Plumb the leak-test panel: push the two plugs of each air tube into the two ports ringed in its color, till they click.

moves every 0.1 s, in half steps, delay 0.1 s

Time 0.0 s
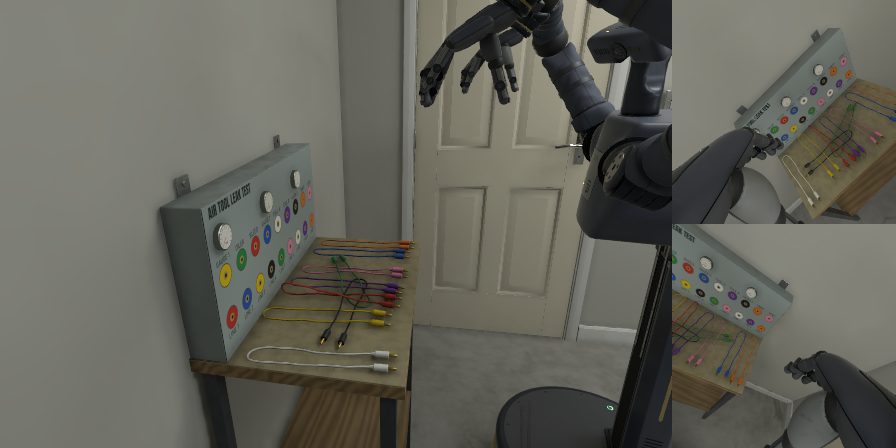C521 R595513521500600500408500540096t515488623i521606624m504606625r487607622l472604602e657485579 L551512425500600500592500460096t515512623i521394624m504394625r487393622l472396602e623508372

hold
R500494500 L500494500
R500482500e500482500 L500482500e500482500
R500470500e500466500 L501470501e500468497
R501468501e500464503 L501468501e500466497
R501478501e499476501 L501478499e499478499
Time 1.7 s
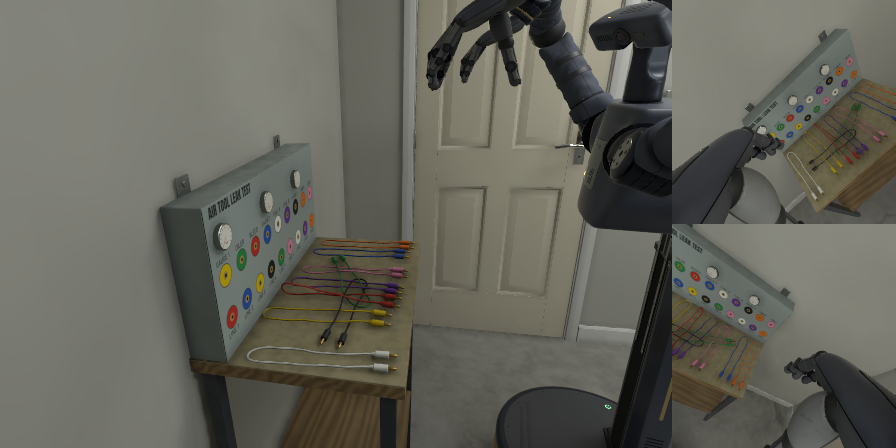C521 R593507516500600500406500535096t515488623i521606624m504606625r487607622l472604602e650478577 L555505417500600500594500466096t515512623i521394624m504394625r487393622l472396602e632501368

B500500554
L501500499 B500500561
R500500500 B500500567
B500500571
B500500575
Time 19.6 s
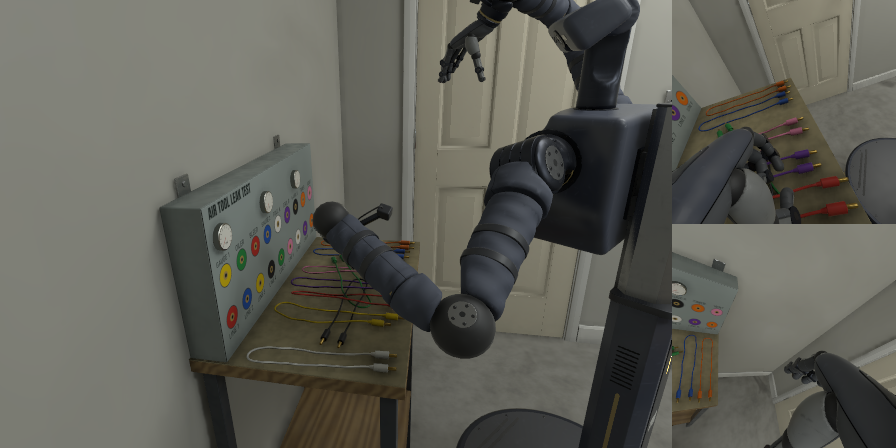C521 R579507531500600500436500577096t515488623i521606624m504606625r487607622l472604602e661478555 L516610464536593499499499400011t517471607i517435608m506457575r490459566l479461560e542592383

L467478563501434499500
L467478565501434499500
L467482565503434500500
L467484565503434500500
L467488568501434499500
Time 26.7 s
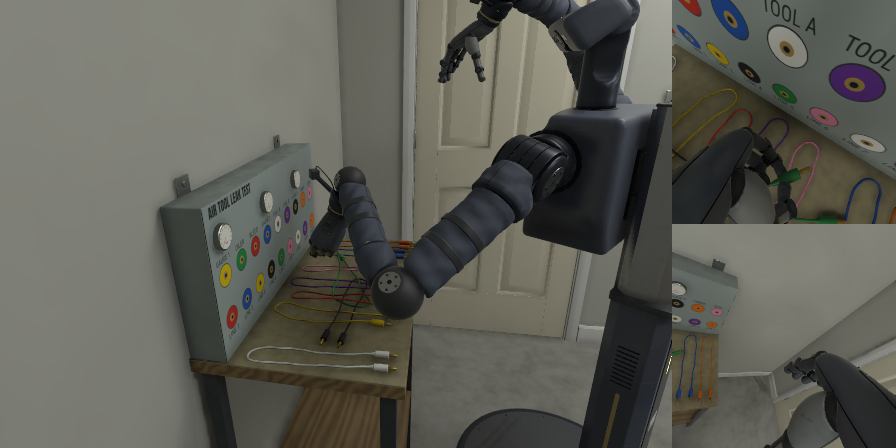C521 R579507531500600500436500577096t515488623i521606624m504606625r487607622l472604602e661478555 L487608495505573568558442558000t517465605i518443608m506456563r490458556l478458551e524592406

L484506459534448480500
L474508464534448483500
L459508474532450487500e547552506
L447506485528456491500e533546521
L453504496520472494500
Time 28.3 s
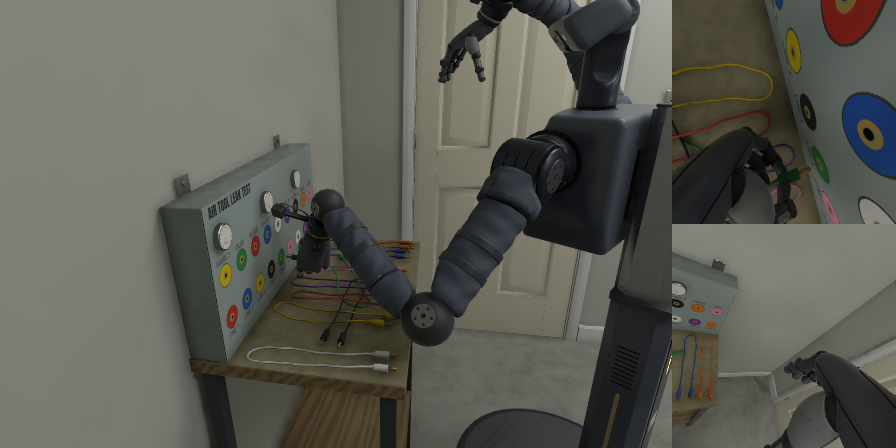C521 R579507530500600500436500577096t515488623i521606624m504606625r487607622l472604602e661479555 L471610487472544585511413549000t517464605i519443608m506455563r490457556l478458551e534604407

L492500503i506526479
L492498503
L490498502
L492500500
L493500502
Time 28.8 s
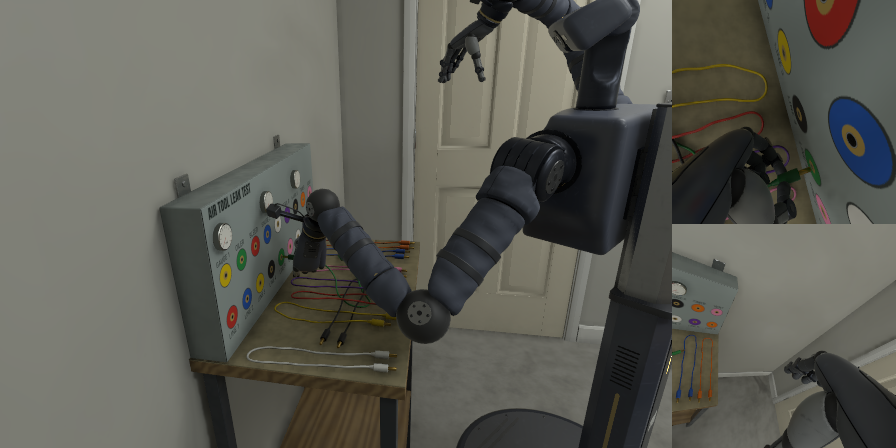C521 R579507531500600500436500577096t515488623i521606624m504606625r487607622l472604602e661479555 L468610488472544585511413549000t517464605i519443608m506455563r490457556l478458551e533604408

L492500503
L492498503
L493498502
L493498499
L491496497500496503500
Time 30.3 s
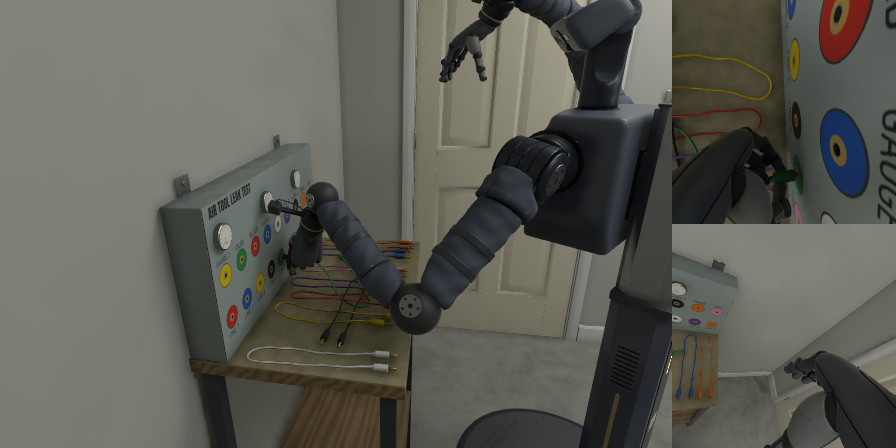C521 R580507530500600500436500577096t515488623i521606624m504606625r487607622l472604602e661479555 L462609489455547576498414551000t513461604i518440609m506455563r490457556l478458551e530604415

L484494502
hold
hold
hold
L492496500t508478484i507528479
L497498500t507486491i505521487m500501503r500501502l501501502
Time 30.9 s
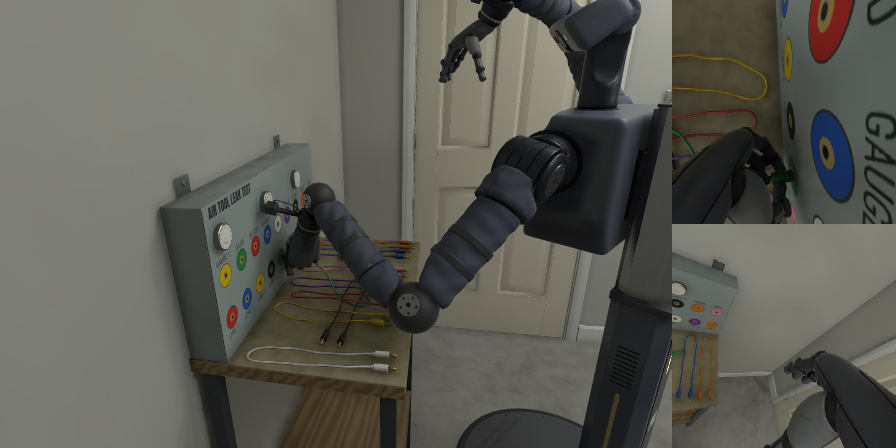C521 R580507530500600500436500577096t515488623i521606624m504606625r487607622l472604602e661479555 L462609489455546576498414551000t513461604i518440609m506455563r490457556l478458551e530604415

L500498500500500500500t505500499i501505496m500502507r500502507l501501503
L504496499t504509503i500495499m500500508r500502506l500501505
L511490489497510500500t504511503i499493499m500501508l500501504
L521484476492524500500t502511503i499494499m500500506r500500504e497482463
L534480468487542502500t500504500l500500502e497472449
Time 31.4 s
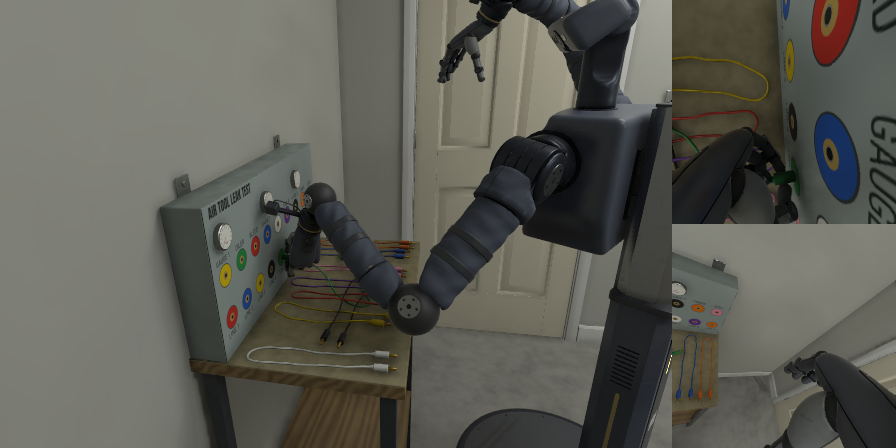C521 R579507531500600500436500577096t515488623i521606624m504606625r487607622l472604602e661479555 L464608487459548578501415552010t518471607i518435607m506456572r490460562l478460556e530602411

L543480467483558503500t500500499i500499500e496468446
L546484475482564504500t500498499i500501501r500500502l500500502e495466453
L545488488482566507500i500501500e492466462
L544490498483568512500i500501500
L542492502485568513500l501501501
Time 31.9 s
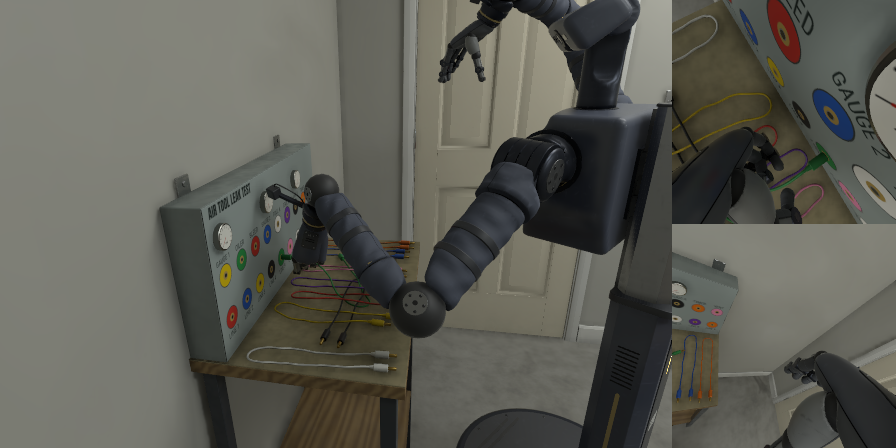C521 R579507530500600500436500577096t515488623i521606624m504606625r487607622l472604602e661478555 L477604481501559580536425555012t518472607i517434608m506456574r490460566l478460559e529593399

L542494505486566514500
L541496509487566516500
L540496511490566516500
L540496511493568518500
L543498511496568518500
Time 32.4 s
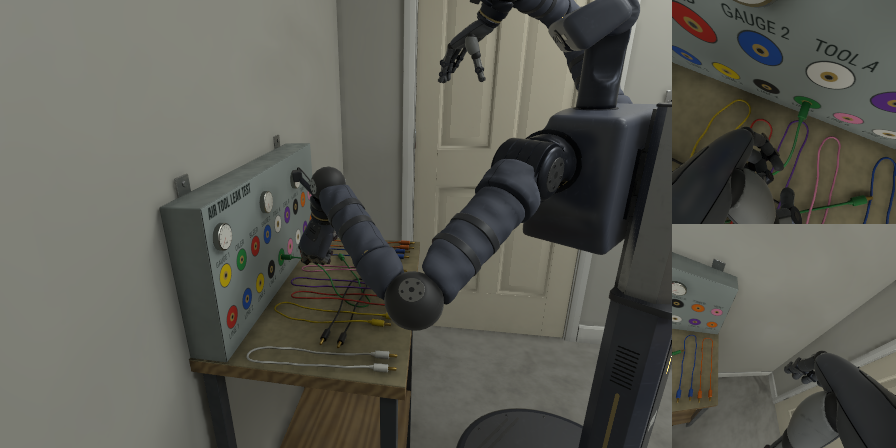C521 R579507531500600500436500577096t515488623i521606624m504606625r487607622l472604602e661478555 L490603482537571560574438527012t518472607i517434608m506456574r490460566l479461559e526587395

L541498509497566520500
L540498511500566520500
L540498511503566520500
L541500512506566520500
L541500512507568518500
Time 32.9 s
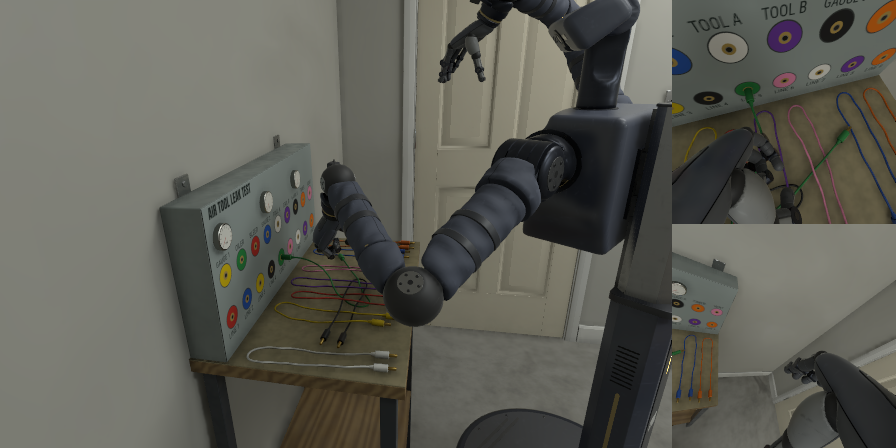C521 R579507531500600500436500577096t515488623i521606624m504606625r487607622l472604602e661478555 L502603484552580530585454475012t518472607i517434608m506456574r490460566l479461559e526585394

L543500511509568517500
L540502511513566515500
L541502512516566513500
L541502512516566513500
L540506511517566511500
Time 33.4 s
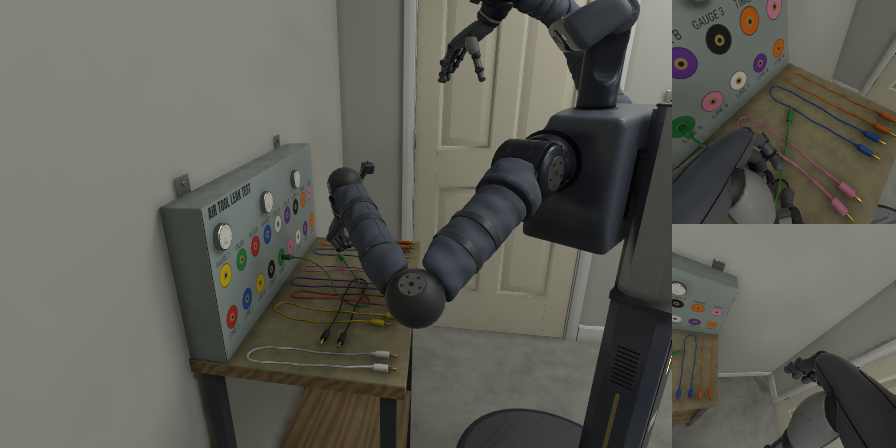C521 R579507530500600500436500577096t515488623i521606624m504606625r487607622l472604602e661478555 L513604486551586506558472423012t518472607i517434608m506456574r490460566l479461559e527586394

L540510511518566507500
L538514509518566504500
L535518509520566503500e499526530
L531528508520566500500e502532535
L527536507518564498500
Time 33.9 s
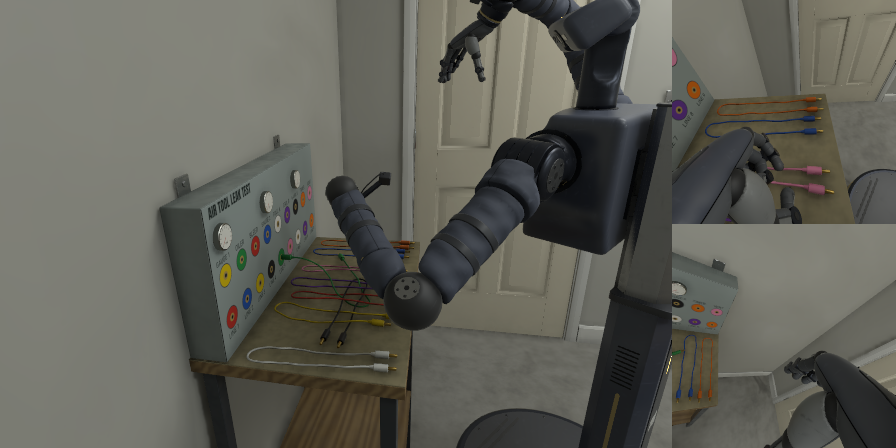C521 R579507531500600500436500577096t515488623i521606624m504606625r487607622l472604602e661479555 L523608489545589491501490401012t518472607i517434608m506456574r490460566l479461559e527592401

L518540507516550498500
L510538504510534498500
L504522501504518499500
L501506499
hold
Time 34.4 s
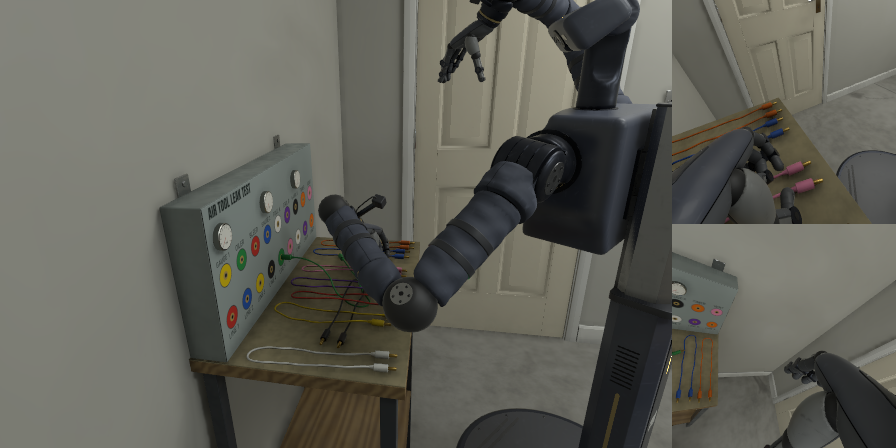C521 R579507531500600500436500577096t515488623i521606624m504606625r487607622l472604602e661478555 L527616489542589485467500406012t518472607i517434608m506456574r490460566l479461559e527596406

hold
L499508501503502506500
L497518503504504513500
L499530504506506517500
L500538506507506515500
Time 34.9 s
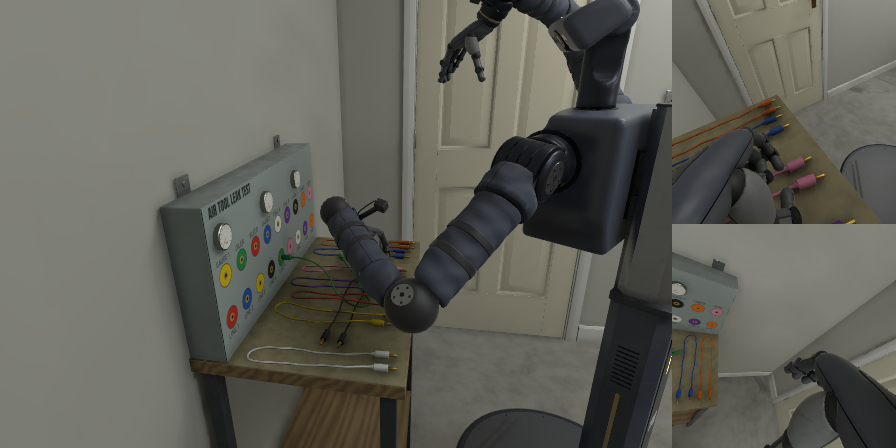C521 R579507531500600500436500577096t515488623i521606624m504606625r487607622l472604602e661478555 L526620490535593487465500406012t518472607i517434608m506456574r490460566l479461559e528597405

L499534504506504511500
L500526503503502506500
L500518500501502504500
L501514499
L507508498
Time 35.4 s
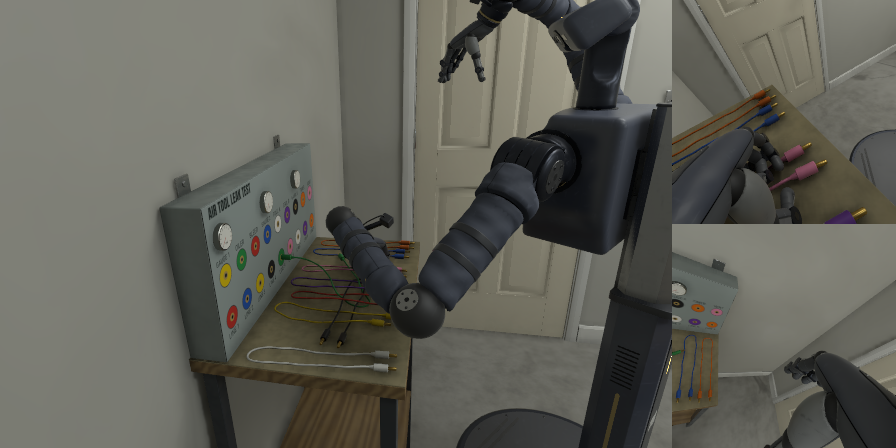C521 R579507531500600500436500577096t515488623i521606624m504606625r487607622l472604602e661478555 L526627491529595489462500407012t518472607i517434608m506456574r490460566l479461559e530598404

L513502496
L517500491
L518500493
L518500493
L515500493499500496500
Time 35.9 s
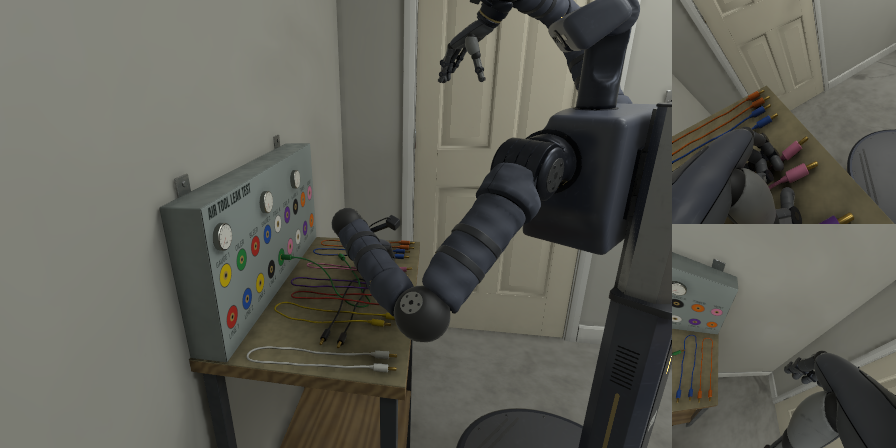C521 R579507531500600500436500577096t515488623i521606624m504606625r487607622l472604602e661478555 L530627489528595489462500407012t518472607i517434607m506456574r490460566l479461559e532598402

L508506497494500486500
L503508500490500476500i500501501
L500506500491500480500
hold
hold
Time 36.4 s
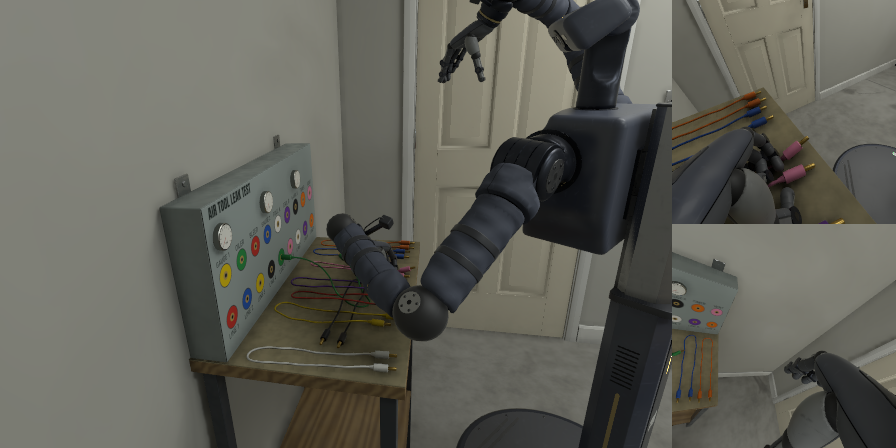C521 R579507531500600500436500577096t515488623i521606624m504606625r487607622l472604602e661478555 L531627488541590484463500407011t518472607i518435608m506456574r490460566l479461559e531599404

hold
hold
hold
hold
hold
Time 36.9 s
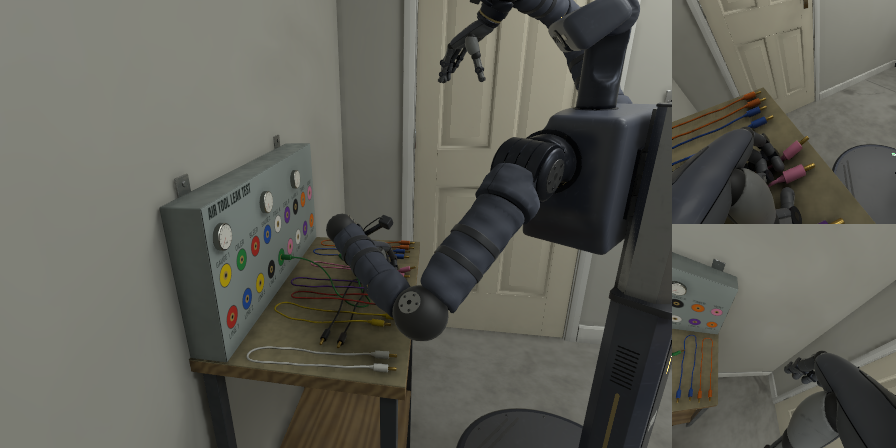C521 R579507531500600500436500577096t515488623i521606624m504606625r487607622l472604602e661478555 L531627488541590484463500407011t518472607i518435608m506456574r490460566l479461559e531599404

Li500499500
hold
hold
hold
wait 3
Li499499500
